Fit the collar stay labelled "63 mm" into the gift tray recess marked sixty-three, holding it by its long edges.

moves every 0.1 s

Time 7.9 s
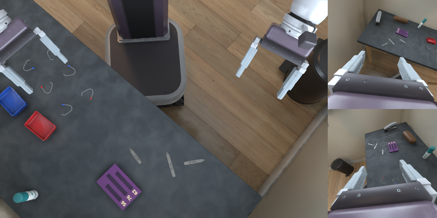C578 R431662302557557441428502431094e386562326 L553662297461564434414499550094e565558344

R500499501 L500499501
R500502501 L500502501
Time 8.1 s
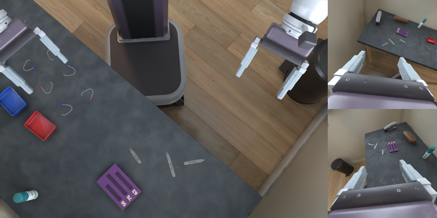C578 R431662302557557441427502431094e386562326 L553662297461564434414499550094e565558344

R500508501e500509500 L500508501e500508500
R500515501e500516500 L500515500e500516500
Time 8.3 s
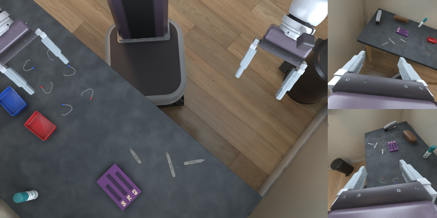C578 R431664302557557441428502431094e386564326 L553664298461564434414499550094e565559344

R500521500e499522499 L500521500e501522499
R500524500e499525499 L500523500e501524499
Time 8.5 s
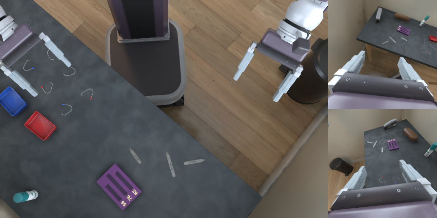C578 R431670302557557441428502431094e386569326 L553670297461564434414499550094e565564344

R500524501e499525499 L500524501e501524500
R500521501e500522500 L500521501e500522500
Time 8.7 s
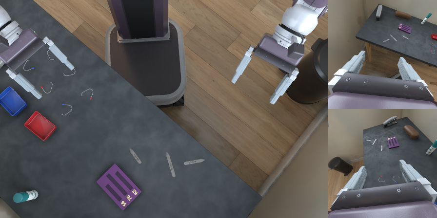C578 R431676302557557441428502431094e385575326 L553675297461564434414499550094e566569344

R499520501e500520501 L500519501e500520500
R499519501e500520501 L499519501e499520500
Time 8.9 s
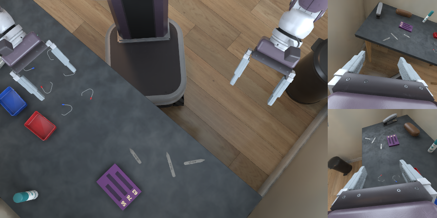C578 R431680302557557441428502431094e385579326 L553680297461564434414499550094e566574344

R500520501e500520500 L499520501e500521500
R500519500e501519500 L500519501e500520500
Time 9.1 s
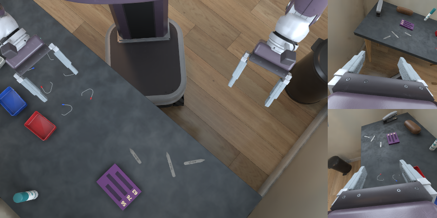C578 R431683303557557441428502431094e385584326 L553683297461564434414499550094e565578344

R500514500e502514502 L500514501e498516502
R500506501e502507502 L500507501e497508502
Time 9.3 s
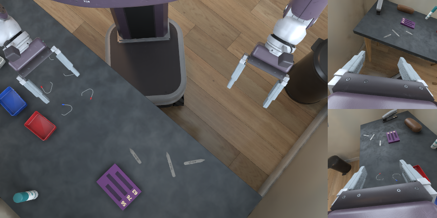C578 R431687302557557441427502431094e386587326 L553687298461564434413499550094e565582344

hold
hold
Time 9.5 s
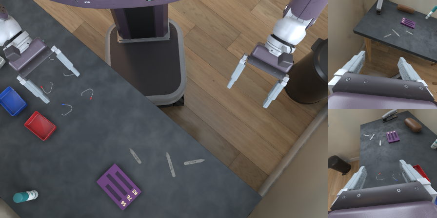C578 R431687302557557441427502431094e386587326 L553687298461564434413499550094e565582344

hold
L500500500
R500500500
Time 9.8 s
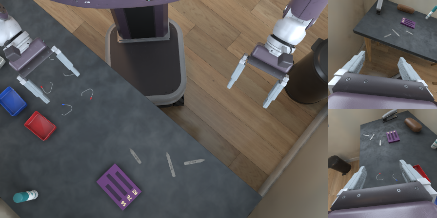C578 R431687302557557441427502431094e386587326 L553687298461564434414499550094e565583344

R506499497500499502500
R513497492501497504500
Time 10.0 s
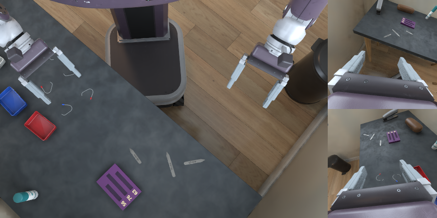C578 R432687301557558442428500430094e388587325 L553687298461564434413499550094e565583344

R523495485502495508500
R533494479503493512500
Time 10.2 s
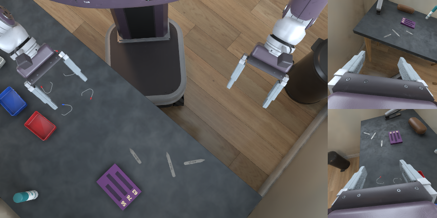C578 R438686297555563446432497427094e397583321 L553687297461564434413499550094e565583344

R539495477502492515500
R542496476501492516500
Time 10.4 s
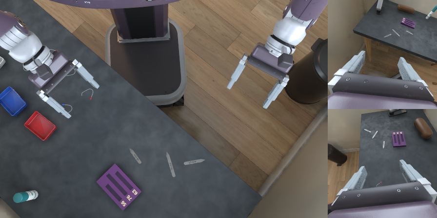C578 R447685292551570450437491423094e412577317 L553687297461564434413499550094e565583344

R543498476501493516500
R543500476501493516500
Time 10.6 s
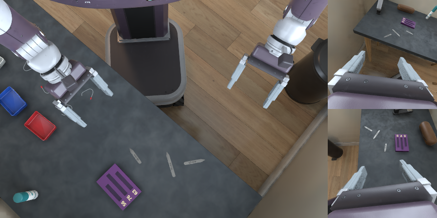C578 R457685286545576453442484420094e427573318 L553687297461564434413499550094e565583344

R543501476500494516500
R544502477500494517500
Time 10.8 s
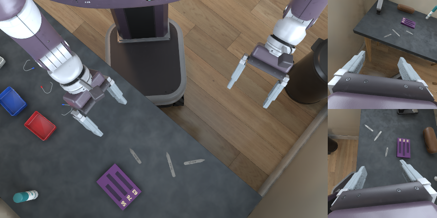C578 R467685280537581455448478418094e439571319 L553687297461564434413499550094e565583344

R544503478501495516500
R545503478502494515500
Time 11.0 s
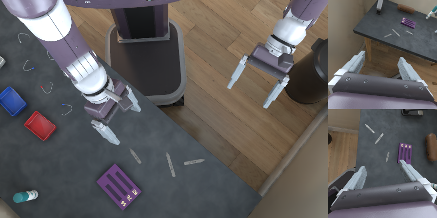C578 R477686276529586457454473415094e448571321 L553687297461564434413499550094e565583344

R546505478504492513500
R544506479505491510500
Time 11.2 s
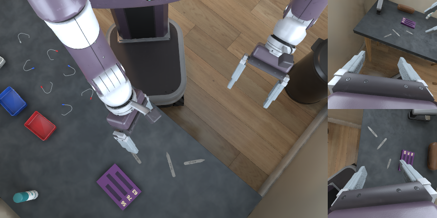C578 R488688271523590462462473412094e456573321 L554687297461564434413499550094e565583344

R537508481506491506500
R530508485506491501500
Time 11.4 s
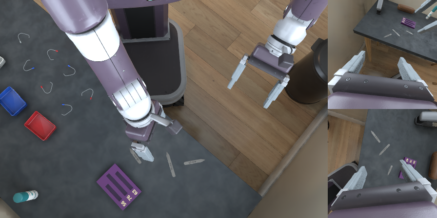C578 R495690267521592468469475408094e461577318 L554687297461564434413499550094e565583344

R527508488507490498460
R528509488507489495460
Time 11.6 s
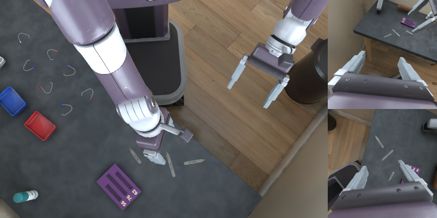C578 R502692265526593475476481405070e462582316 L553687297461564434413499550094e565583344

R528513486508488493460
R526516486508486490487
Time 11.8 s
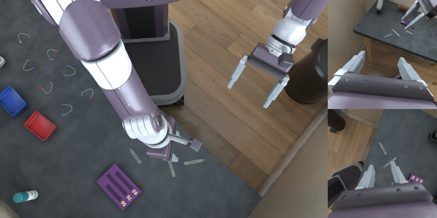C578 R508695262532593484484489402042e463589313 L553687298461564434413499550094e565583344

R523518487507486489500
R520520488506486487500e496546483 Le501500500
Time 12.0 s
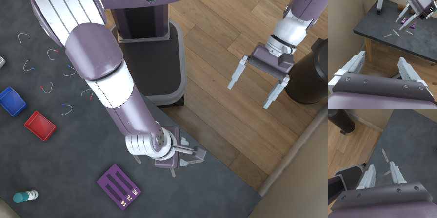C578 R514699259541591493494495400042e463597309 L554687297461564434413499550094e565583344

R517521490505487486500
R514521492504488487500
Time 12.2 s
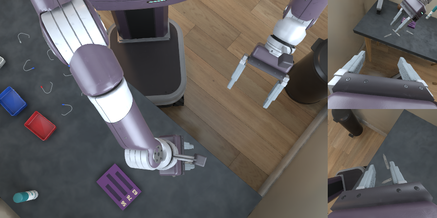C578 R518704257550587501504499400042e462608305 L554687297461564434413499550094e565583344

R512520493503489487500
R508518495502491488500
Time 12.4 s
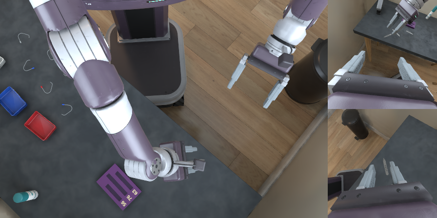C578 R521708256557582508512501401042e462617302 L553687297461564434413499550094e565582344

R504513496501494491500
R501508498500497494500
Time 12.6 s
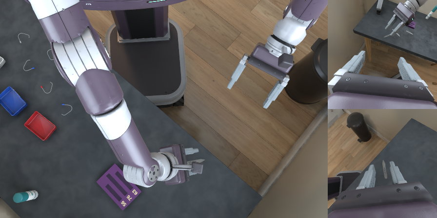C578 R522710256561579511517501401042e461625301 L553687297461564434413499550094e565582344

R499505499500499496500
R498503500
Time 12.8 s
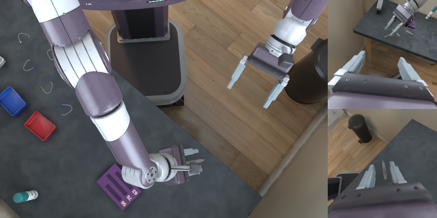C578 R522711256563577512517501402042e460627300 L553687297461564434413499550094e565582344

hold
hold
R499499500
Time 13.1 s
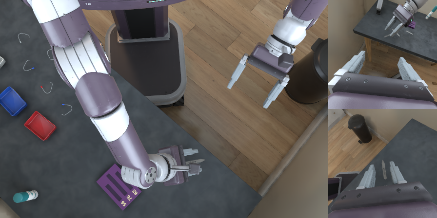C578 R522712255563577511517500401042e460628300 L553687297461564434414499550094e565583344

hold
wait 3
R498498501
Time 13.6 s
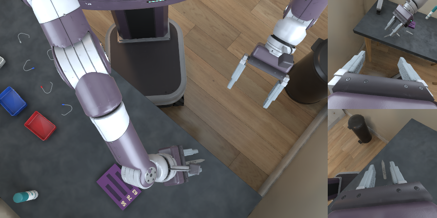C578 R522712255563577511517500401042e460628300 L553687297461564434414499550094e565583344

hold
hold
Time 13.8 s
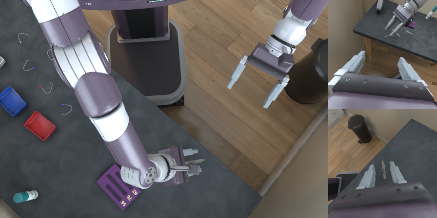C578 R522711255563577511517500401042e460627300 L553687297461564434414499550094e565583344

R499499502500499500497
R500500501
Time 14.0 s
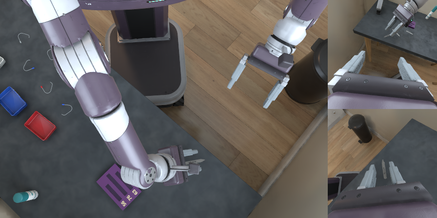C578 R522711255563577512518500402039e460628300 L553687297461564434414499550094e565583344

R502502500500500500497
R503503500
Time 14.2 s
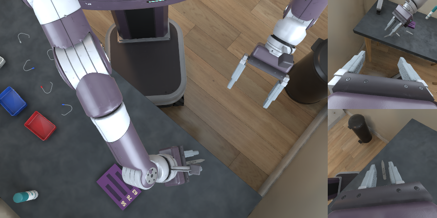C578 R522712255563577512518500402036e460629300 L553687297461564434414499550094e565583344

R502504501500500500497
R501503501
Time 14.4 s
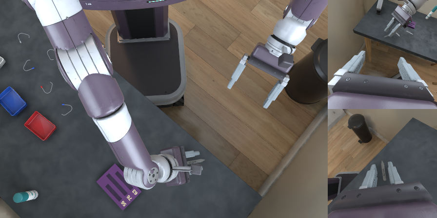C578 R523713255563577512518501402033e461630300 L553687297461564434413499550094e565583344

R500503501499501499497
R500504501
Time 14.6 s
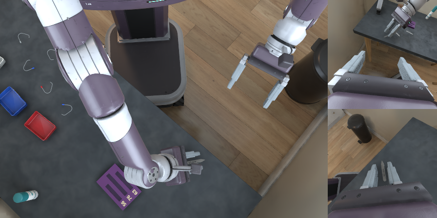C578 R523714255563577511517500401030e461631300 L553687297461564434414499550094e565583344

R500502500500500500497
R499501501
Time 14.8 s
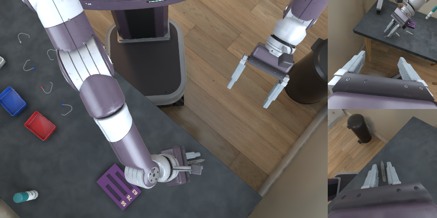C578 R523715255563577511517500402027e461632300 L553687297461564434413499550094e565583344

R499501501500500500497
R499501501
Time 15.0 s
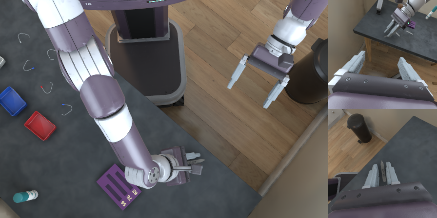C578 R523715255563577511517500402024e461632300 L553687297461564434414499550094e565583344

R499501501500500500497
hold
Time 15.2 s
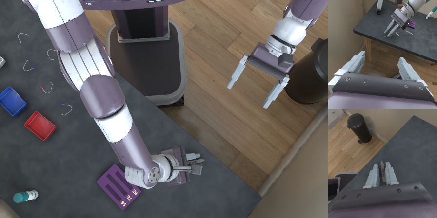C578 R523715255563577511517500402021e461633300 L553687297461564434414499550094e565583344

R499501501
R499502501
R499499501
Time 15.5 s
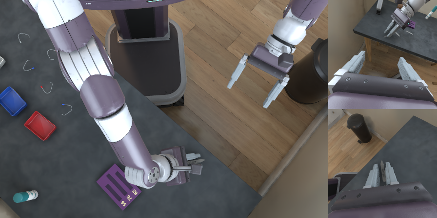C578 R523715255563577511517500402021e461633300 L553687298461564434414499550094e565583344

hold
hold
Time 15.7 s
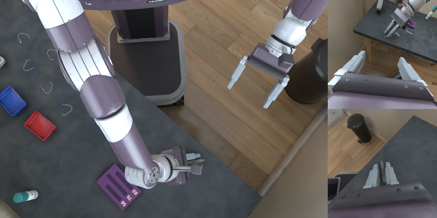C578 R523715255563577511517500402021e461633300 L553687297461564434414499550094e565583344

hold
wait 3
R499499501500500500497
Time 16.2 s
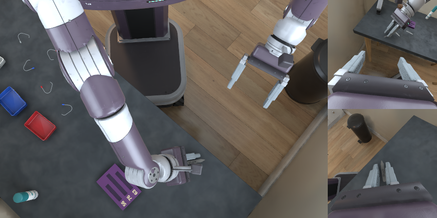C578 R523715255563577511517500402021e461633300 L553687297461564434414499550094e565583344

hold
R499499501499500500497
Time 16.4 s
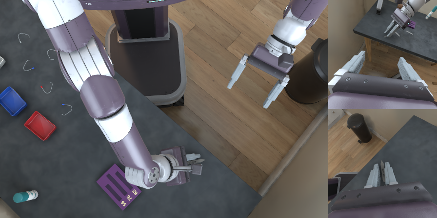C578 R523715255563577511517500402014e461633300 L553687297461564434414499550094e565583344

hold
R499499501500500500497
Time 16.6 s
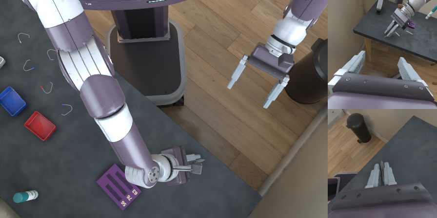C578 R523715255563577511517500402012e461632300 L553687297461564434414499550094e565583344

hold
R499499501500500499497
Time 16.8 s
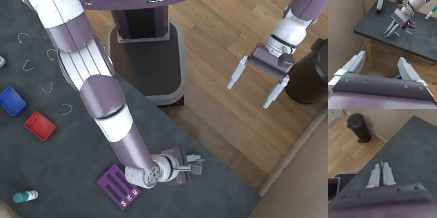C578 R523715255563577511517500402009e461632300 L553687297461564434414499550094e565583344

hold
R499499501500500500500
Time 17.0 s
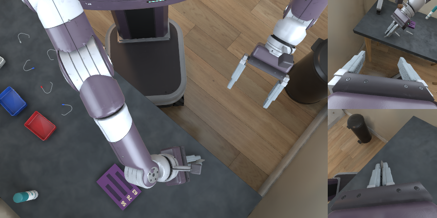C578 R523715255563577511517500402009e461633300 L553687297461564434414499550094e565583344

hold
hold
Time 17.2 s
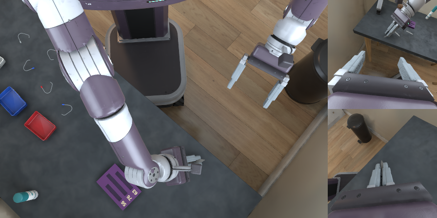C578 R523715255563577511517500402009e461633300 L553687297461564434414499550094e565583344

R499490501500501500500
R498481500500502500500
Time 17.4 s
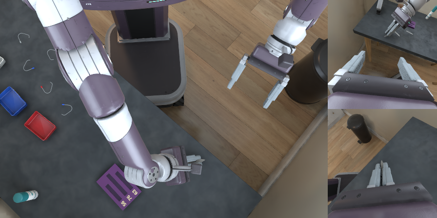C578 R523713255563577510516500401009e461631300 L553687297461564434414499550094e565583344

R493474498500507500500
R485472497500513500500
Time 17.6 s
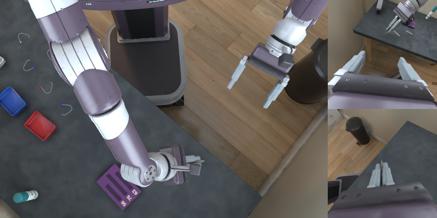C578 R521708254564577506509500400009e460624301 L553687297461564434414499550094e565583344

R477476494500517500500
R470484493500518500500
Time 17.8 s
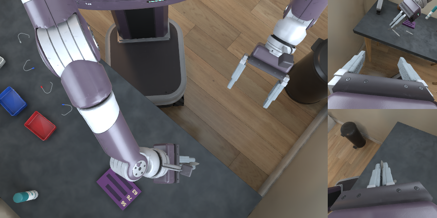C578 R516703253564577497496500400009e458615302 L553687298461564434414499550094e565583344

R464490491500518500500
R460493490500518501500
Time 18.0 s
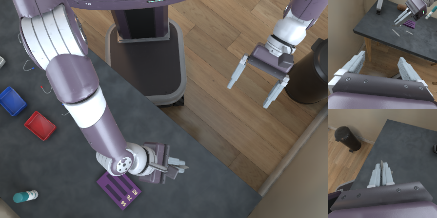C578 R510702251564576491486500401009e454610303 L553687297461564434414499550094e565583344

R457495489500518501500
R456497489500518500500
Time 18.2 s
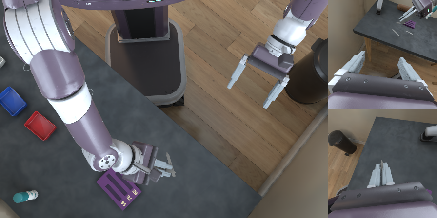C578 R499700248561577480469500405009e449606305 L553687297461564434414499550094e565583344

R456499488500518500500
R457501488500518501500
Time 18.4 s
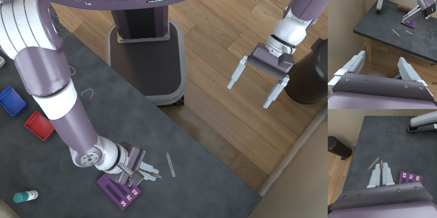C578 R489701245558577472457500410009e445604306 L553687297461564434414499550094e565583344

R459502489500518501500
R462504491500518500500
